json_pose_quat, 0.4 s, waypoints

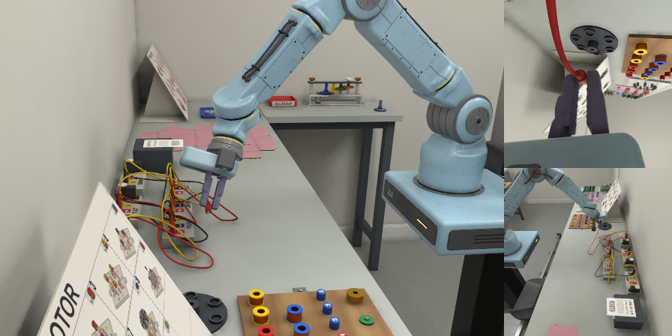R 654 225 136, 28 53 -80, -95 3 -31, 11. Base. Camera 711 1104 511, -14 -93 -33, -99 14 2
{"arm": {"position": [0.654, 0.225, 0.136], "rotation": [0.305, -0.691, 0.650, 0.087], "gripper": 0.011}, "base": [0.000, 0.000, 0.000]}

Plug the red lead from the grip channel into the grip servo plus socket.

{"arm": {"position": [0.694, 0.117, 0.181], "rotation": [0.327, -0.830, 0.448, -0.068], "gripper": 0.000}}
